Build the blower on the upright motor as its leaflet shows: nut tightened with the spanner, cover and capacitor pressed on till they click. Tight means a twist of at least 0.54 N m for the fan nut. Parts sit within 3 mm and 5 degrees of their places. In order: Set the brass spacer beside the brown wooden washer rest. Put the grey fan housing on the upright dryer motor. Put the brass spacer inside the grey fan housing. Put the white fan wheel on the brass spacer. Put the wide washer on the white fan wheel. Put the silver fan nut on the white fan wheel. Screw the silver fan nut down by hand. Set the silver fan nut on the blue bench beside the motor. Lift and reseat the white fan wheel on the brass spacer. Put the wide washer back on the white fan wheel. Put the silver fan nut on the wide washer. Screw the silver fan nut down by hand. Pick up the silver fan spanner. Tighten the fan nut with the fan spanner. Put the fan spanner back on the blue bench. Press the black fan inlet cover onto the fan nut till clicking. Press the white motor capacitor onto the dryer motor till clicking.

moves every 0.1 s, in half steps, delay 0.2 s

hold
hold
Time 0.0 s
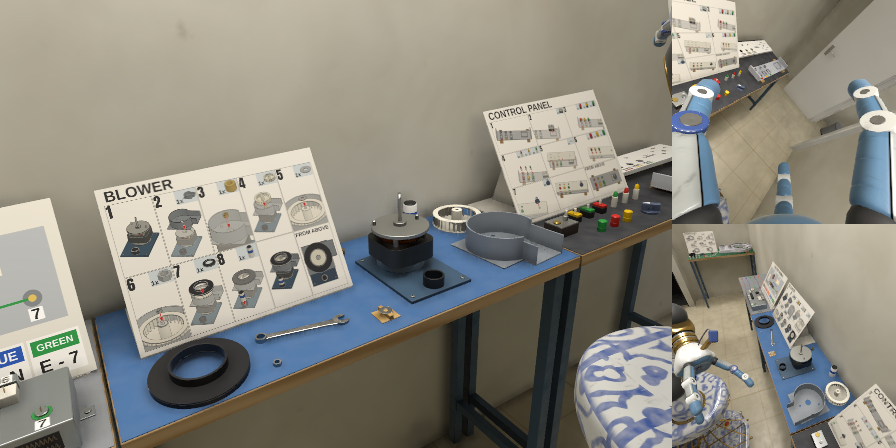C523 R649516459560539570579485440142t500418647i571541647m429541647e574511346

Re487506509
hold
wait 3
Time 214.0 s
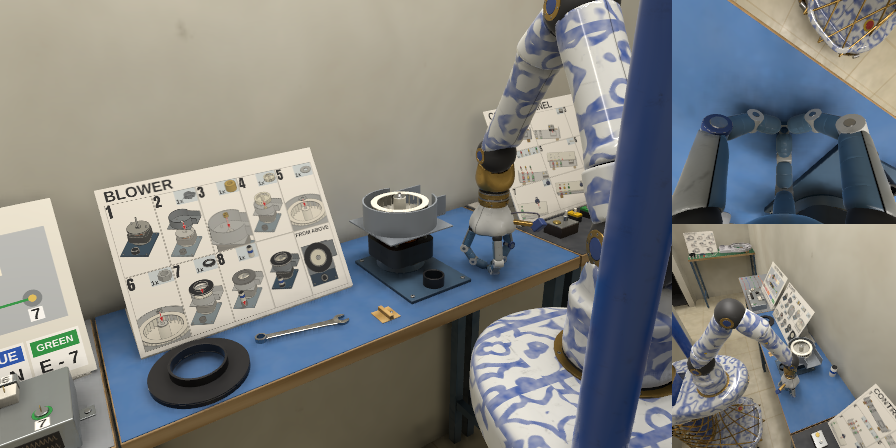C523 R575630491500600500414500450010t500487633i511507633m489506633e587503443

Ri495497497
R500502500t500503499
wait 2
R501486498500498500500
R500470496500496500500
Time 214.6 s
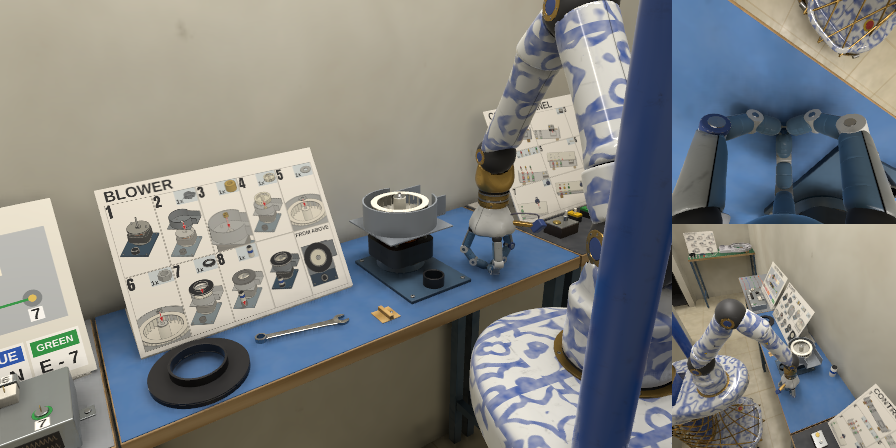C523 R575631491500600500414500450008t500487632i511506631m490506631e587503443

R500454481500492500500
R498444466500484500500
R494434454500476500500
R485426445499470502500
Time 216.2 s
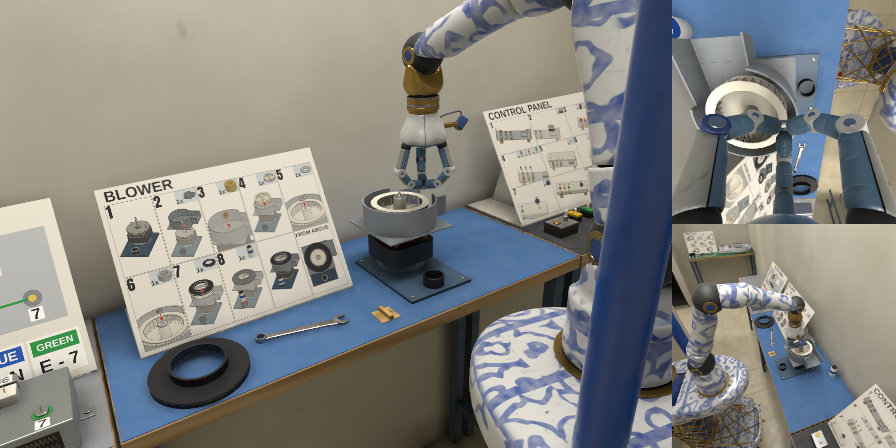C523 R534581494500600499501499400008t500488632i511506632m490506631e582495430

R473522528502488501500
R488528511
R498518503
hold
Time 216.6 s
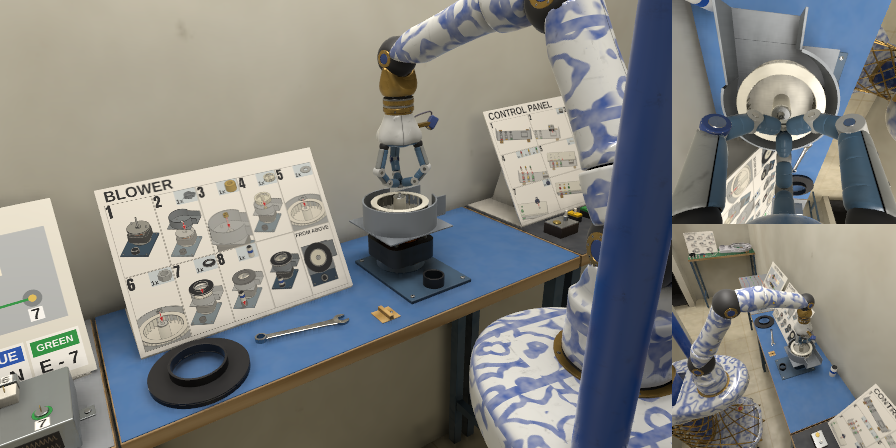C523 R529586499499600499509500400008t500488632i511506632m490506632e578500438

hold
hold
R502502501
R501502503501500498500
R501504503
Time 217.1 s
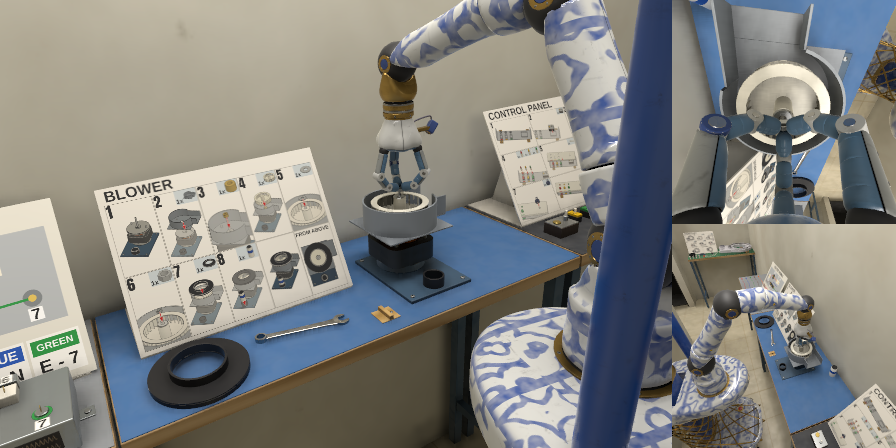C523 R529586499499600500509500400008t500488632i511506632m490506632e578500438

R500504500
R501504498
hold
R500504500t500504498i495498497m505496496
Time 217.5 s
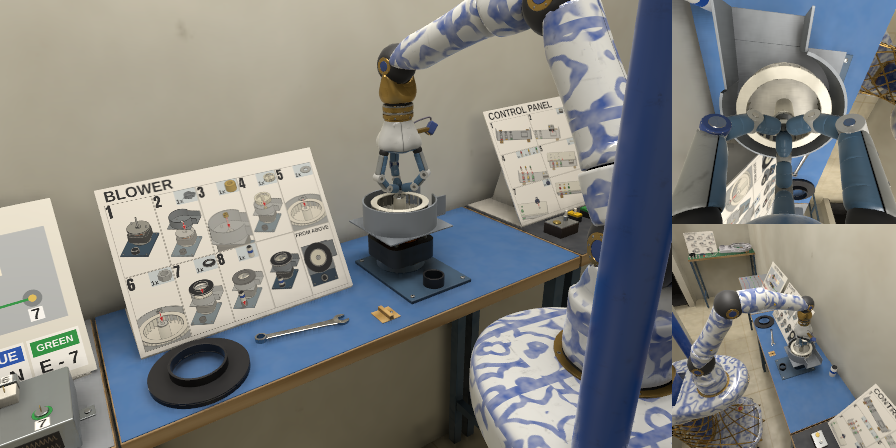C523 R529587499500600500509500400007t500488632i510505631m490506632e578501438

hold
R500500500
Ri495497497m506496496
hold
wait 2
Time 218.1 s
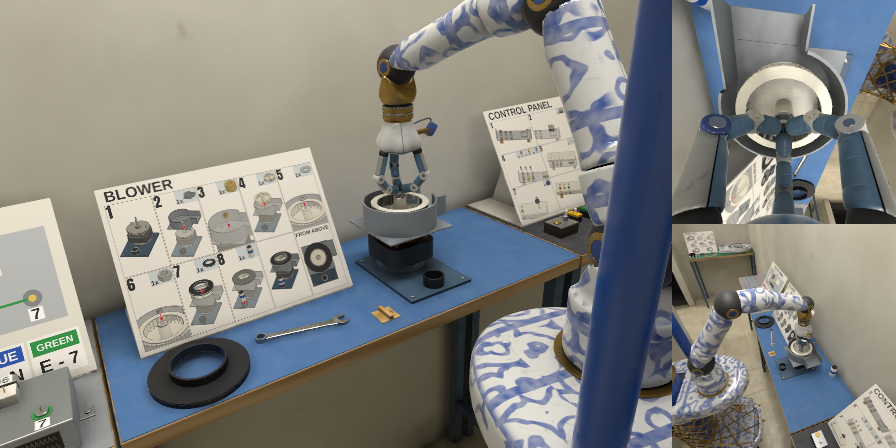C523 R529587499500600500509500400007t500488632i510505632m490506632e578501438

hold
R502500501498548499500
R502500501498596499500t500506497i493496495m508495494
R500500500501614498500i492496494
R500500500501616498500
R500502500500616500500t500506496i492495494m509494493
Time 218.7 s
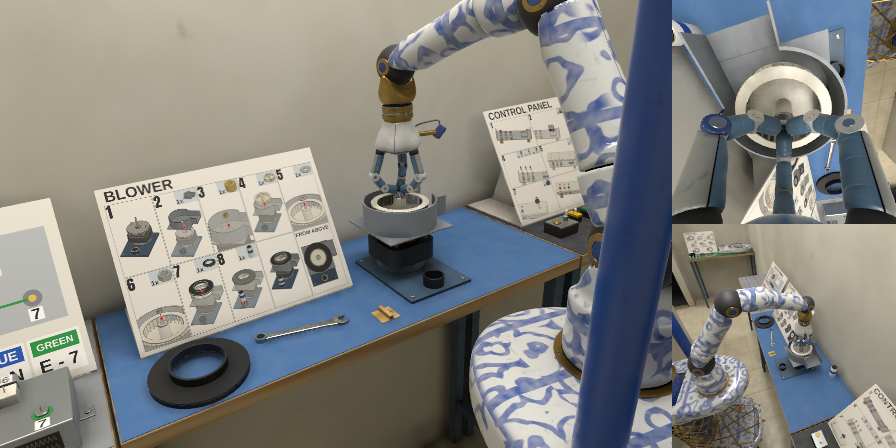C523 R529587499500600500444500417007t500488632i510505632m490506633e575500437

R502502501500616500500
R502502501498616499500
R502502501498616499500
R502502501501616498500
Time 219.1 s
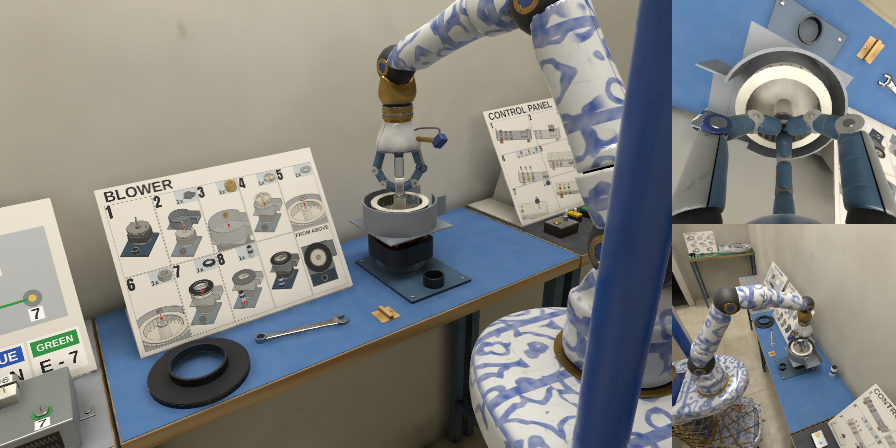C523 R529587499500600499400500490007t500488632i510506632m490506633e572500435

R502502501501616498500
R502502501501616498500
R502502501500616500500
R502502501500616500500
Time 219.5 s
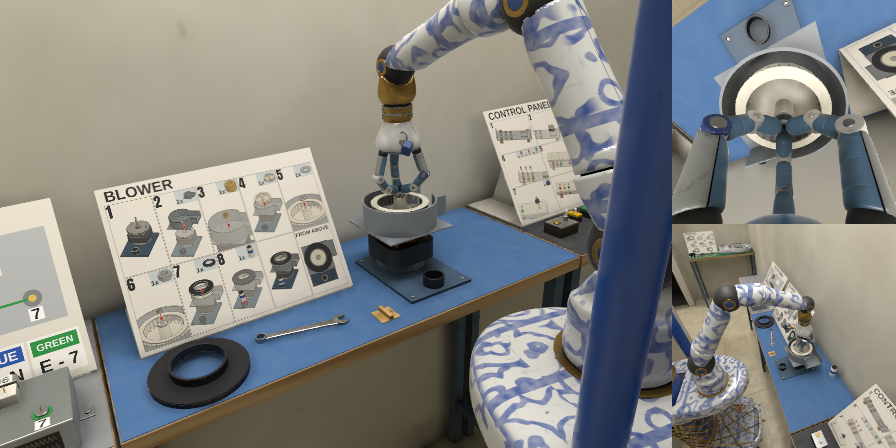C523 R529587499500600500429500570007t500488632i510505632m490506633e568500433

R502502501501614498500
R502502501501616498500
R502502501501616498500
R502502501501616498500
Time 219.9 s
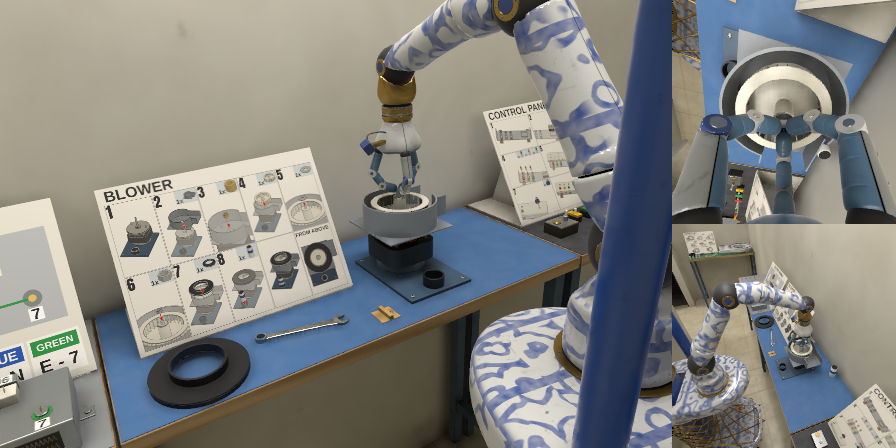C523 R529587500500600500508500600007t500488632i510505632m490506633e565500431

R503502499503616499500
R503502499503616499500
R502502501501616498500
R502502501501616498500
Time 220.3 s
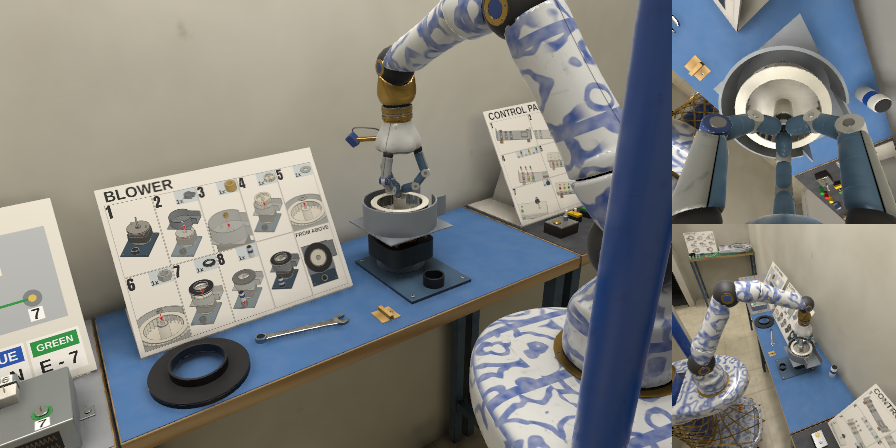C523 R529587500501600501575499566007t500488632i510505632m490506632e561500429

R502502501503616499500
R502502501503616499500
R502502501501606498500
R502502501500566500500
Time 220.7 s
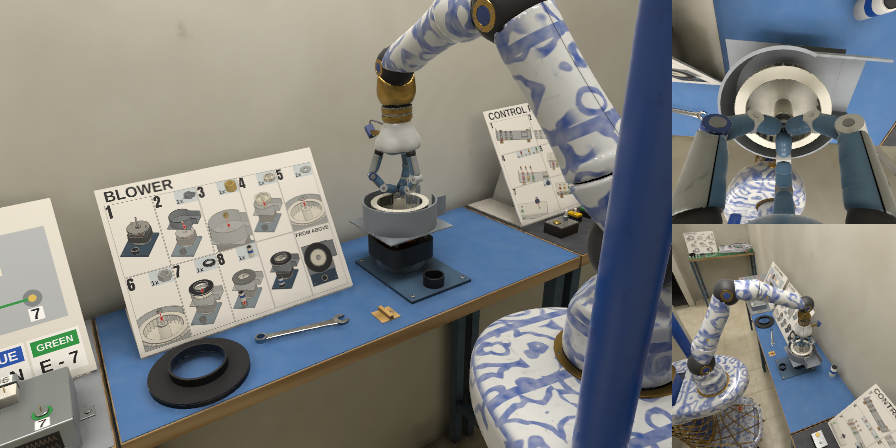C523 R529587499502600500597499475007t500488632i510505632m490505632e557501427

R502502501500524500500
hold
hold
R500500500500500500500
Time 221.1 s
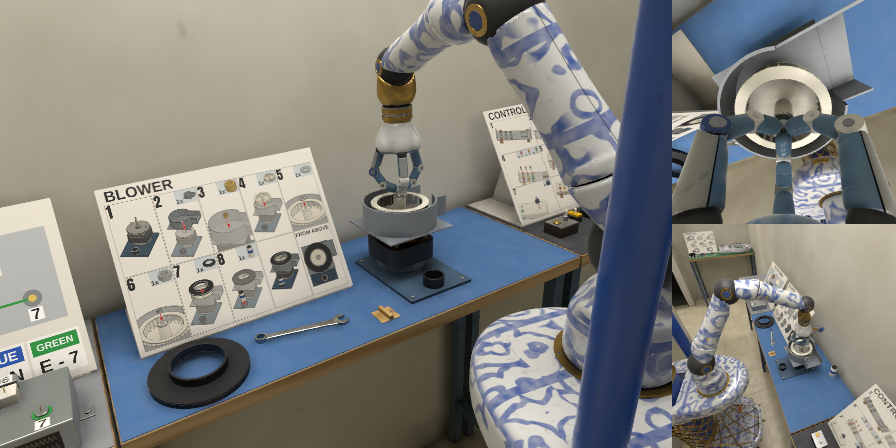C523 R529587499502600500590499456007t500488632i510505632m490505632e556502426

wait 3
Rt500505497i493496495m508496494
Rt500502499i497498498m504498498
Rt500499500i501500500m499500500
Ri501501500m499501500
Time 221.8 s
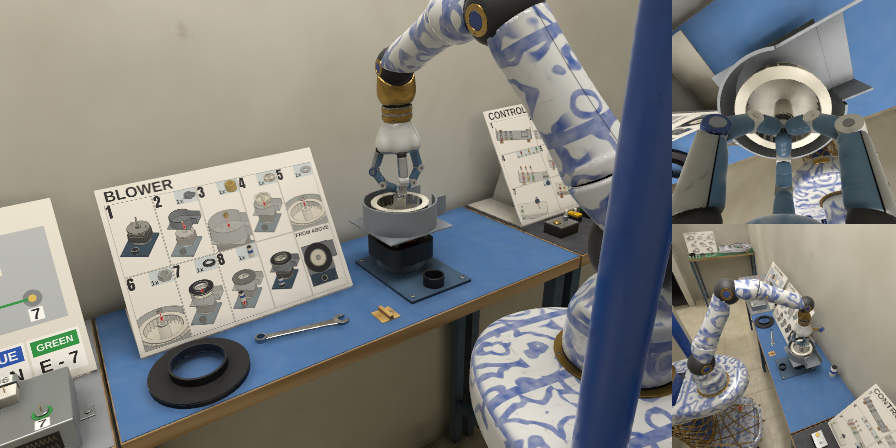C523 R529588499502600500590499456010t500486632i511506632m488506633e556502426

Rt500498500i502501500m498501500
Rt500497500i503502500m497502500
Rt500497500i503502500m496502500
Rt500497500i503502501m497502500
R500500500500496500500
R500500500500462500500
R502502501500418500500
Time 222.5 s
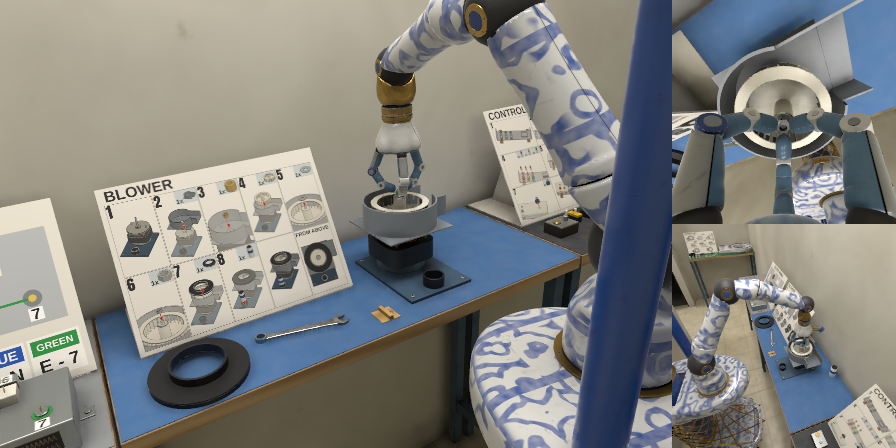C523 R529588499502600500592499460017t500483632i514508632m485508633e556502426

R502502501500394500500
R500502500497390501500
R500502500497390501500
R502502501499390502500
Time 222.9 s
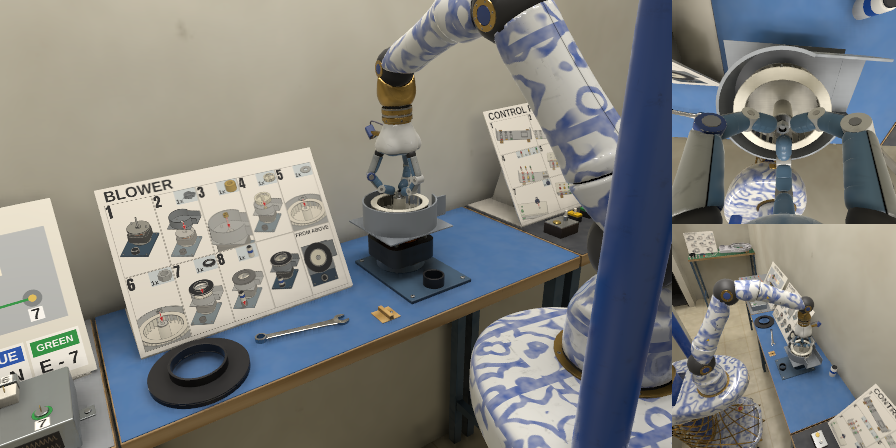C523 R529588500502600500593499536018t500483632i514508632m485508633e559501428

R501500498499390502500
R500500500499390502500
R499500502499388502500
R500500500498390499500
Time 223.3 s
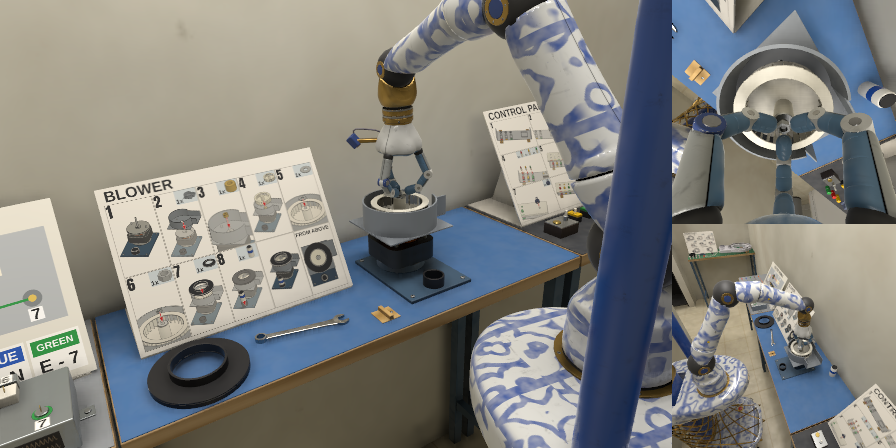C523 R529588500500600500536499593018t500483632i514508632m485508633e563500430

R500500500498390499500
R500502500499390502500
R500500500499388502500
R500500500497388501500
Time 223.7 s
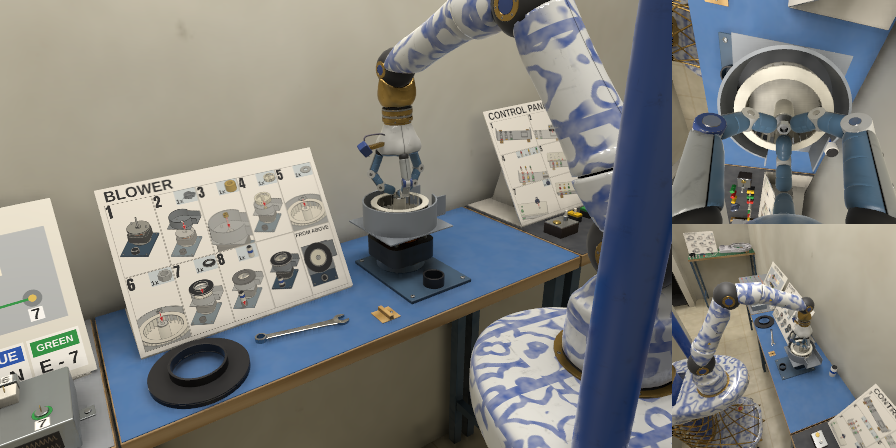C523 R529589500500600500464500593018t500483632i514508632m485508633e567500432

R498500499497390501500
R500500500499390502500
R501498498499390502500
R500500500500390500500
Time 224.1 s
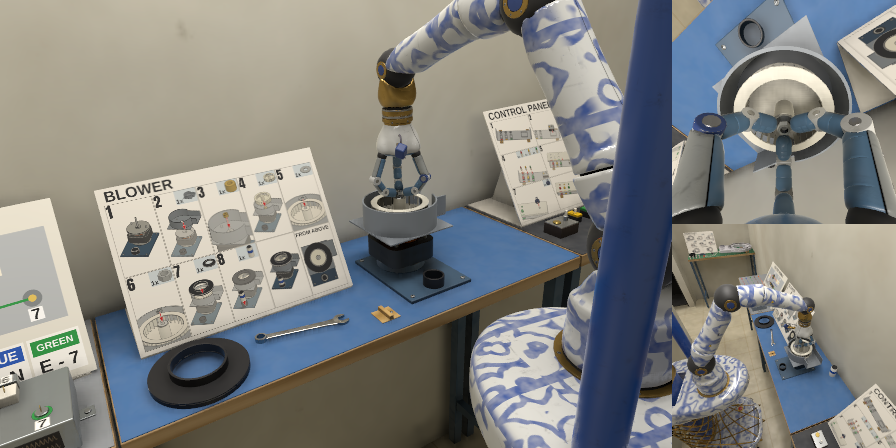C523 R529588500500600499403500526018t500483632i514508632m485508633e570500434

R498500499500390500500
R498500499497392501500t500502500i499500500m502499500
R500500500497426501500t500505500i496498500m504498500
R502500501500470500500m504498500
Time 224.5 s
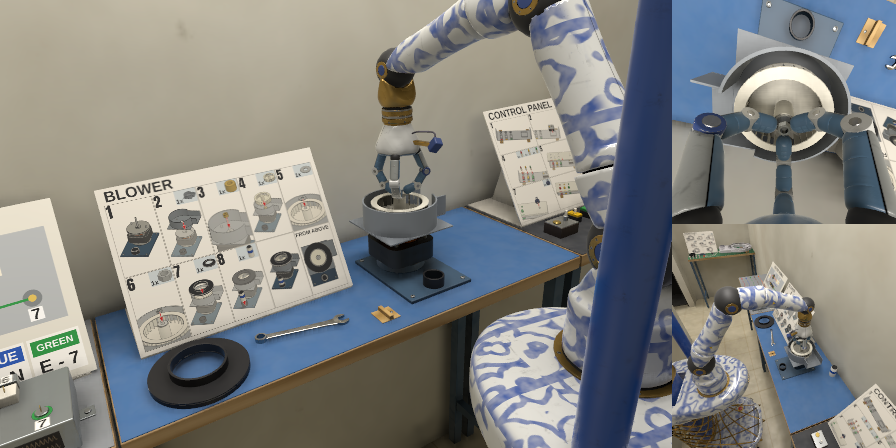C523 R529588499501600499411500455017t500483632i514508632m485508633e574501437

Rt500504500i496498500m504498500
Rt500504500i500500499m505497500
Rt500501499i497498498m503498498
Rt500503497i494496495m506497495
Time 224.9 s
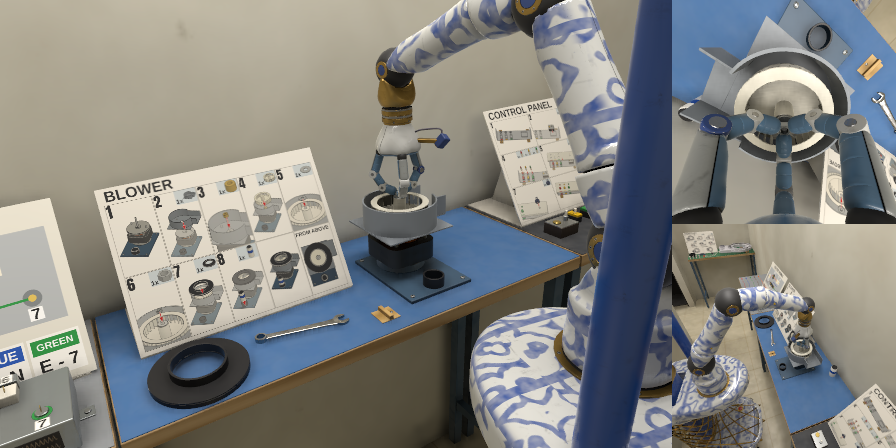C523 R529588500501600499417500444010t500488633i512507633m489506634e574501437

Ri493496495m506496494
R500500500500504500500m506497495
R500498500500538500500i495497497
R500498500500580500500
R500500500501604498500t500504498i494497497m506496496
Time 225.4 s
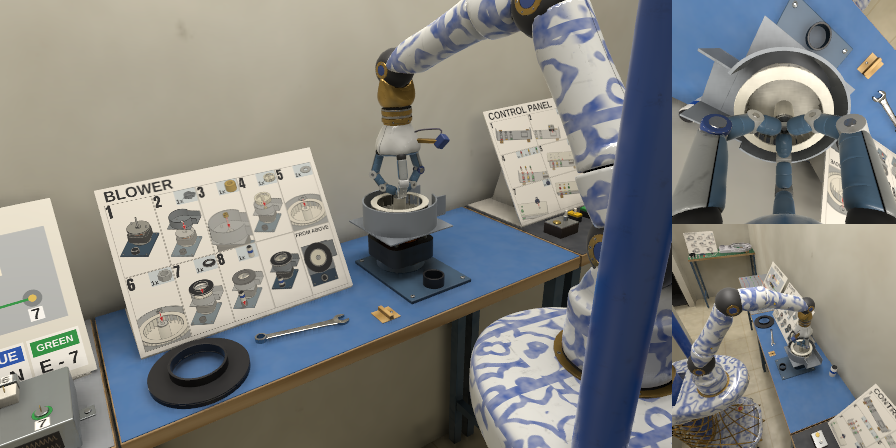C523 R529589500501600499408500462008t500488632i511506632m490506632e574501437

R500500500501610498500t500504497i493497495m507496495
R502500501503610499500t500505497i492496495m507495495
R502500501503610499500
R500500500500610500500
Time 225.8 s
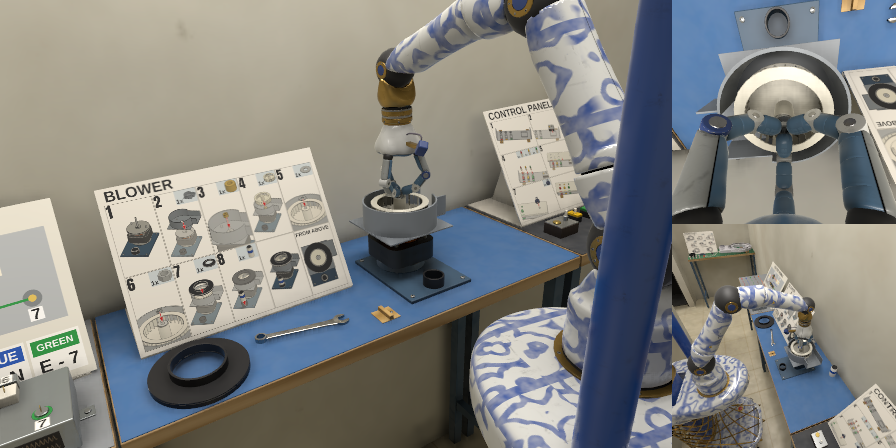C523 R529589500500600500409501542008t500488631i511506632m490506632e570500435

R500500500500610500500
R502500501501608498500
R502500501501608498500
R502500501503610499500
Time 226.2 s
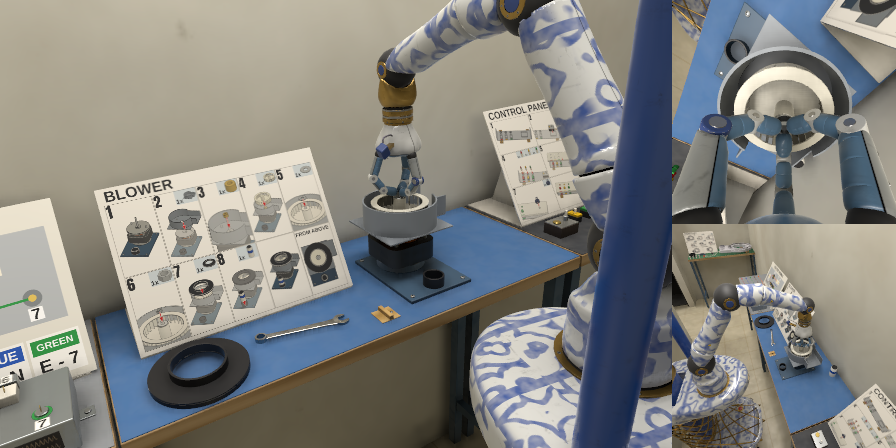C523 R529589500501600500469501595008t500488632i511506632m490505632e567500433

R502500501503610499500
R502500501501610498500
R500500500501610498500
R502500501503610499500
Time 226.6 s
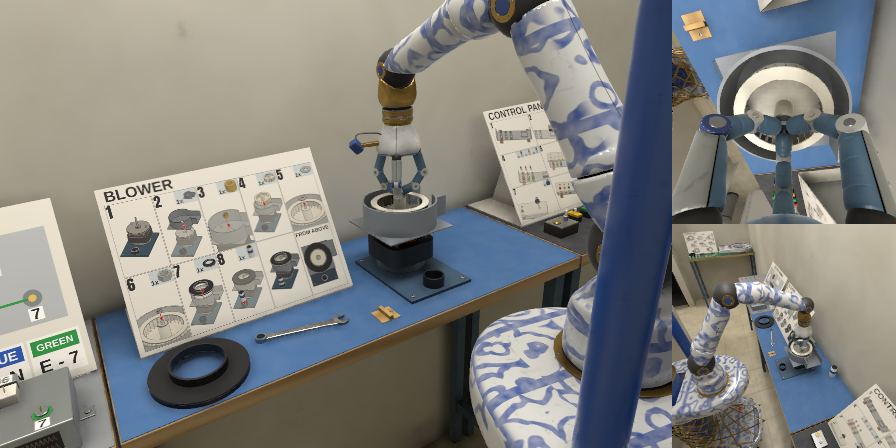C523 R529589499501600500549499587008t500488632i511505632m490505632e564500431

R502500501503608499500
R502500501500608500500
R502500501500610500500
R502502501503610499500e474506488
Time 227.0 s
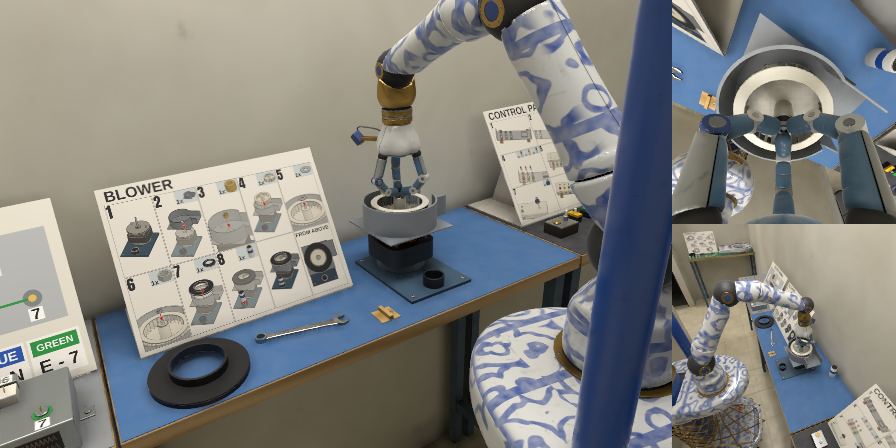C523 R529589499501600500597499523008t500487632i510505632m490505632e560501429

R500502500501610498500
R500502500501610498500
R502502501501606498500
R502502501501572498500
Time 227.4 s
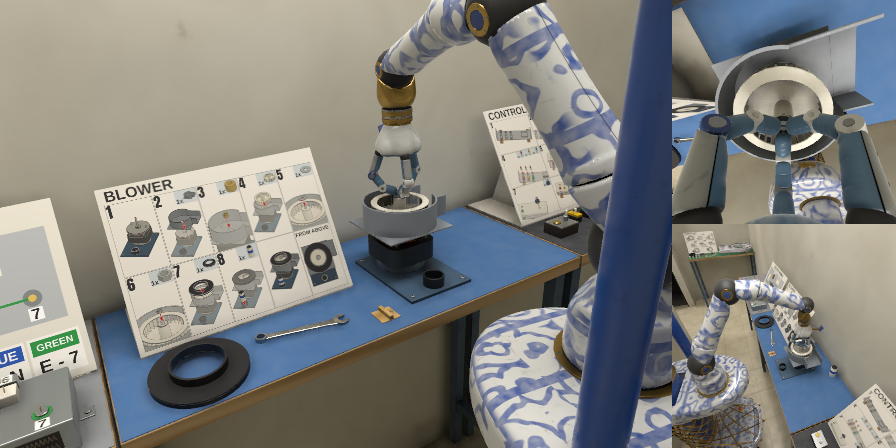C523 R529589499502600500583499444008t500487632i510505632m489505632e555502426

R502502501500530500500
hold
hold
R500500500500500500500
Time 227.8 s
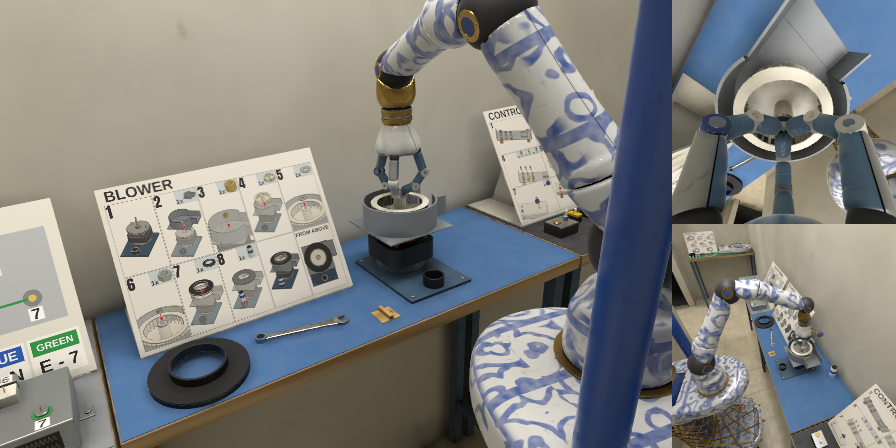C523 R529589499502600500567499426008t500488632i510505632m489505632e553503426

Rt500506496i494496496
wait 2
Rt500504497i496497497m506497496
Rt500501499i499499499m502499499
Rt500499500i501500500m499500500
Rt500498500i501501500m499501500
Rt500498500i502501500m498501500
Rt500497500i502502500m498501500
Ri502501500m498501500
hold
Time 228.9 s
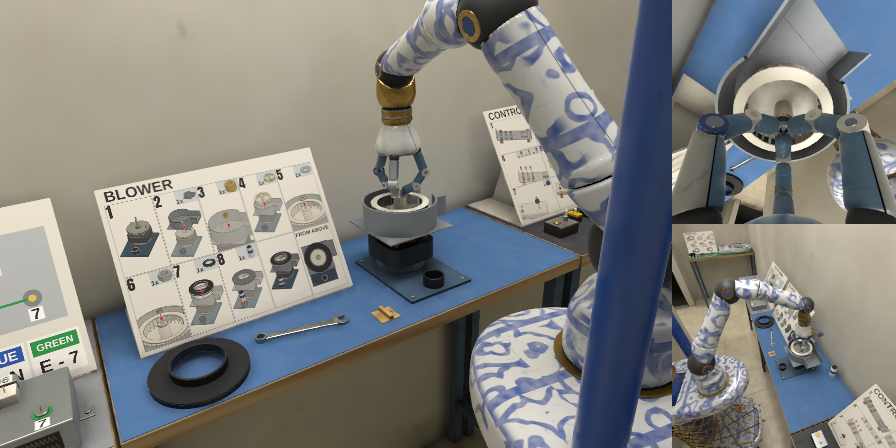C523 R529589499502600500567499426013t500485632i512507632m487506632e553503426

R500500500500488500500i502501500m499501500
R502500501500446500500m499501500
R502500501500404500500m499501500
R502500501500386500500
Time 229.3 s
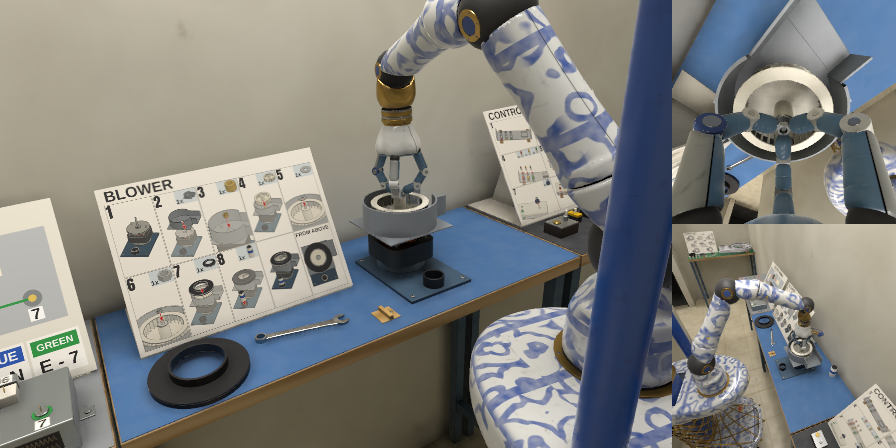C523 R530589500502600500585499447017t500483632i514508632m486507632e554502426

R500500500497384501500
R500500500497386501500m500501500
R500500500499386502500
R500498500499384502500
